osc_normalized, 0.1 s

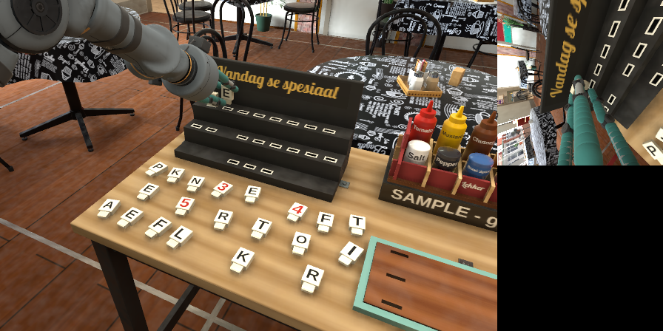R 848 143 160, 83 2 -56, -28 -85 -44, 35. Base. Camera 153 -252 511, 74 35 -58, 43 -90 1

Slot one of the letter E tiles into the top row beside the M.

[0.001, 0.000, -0.036, -0.008, 0.010, 0.000, 0.58, 0.000, 0.000, 0.000]
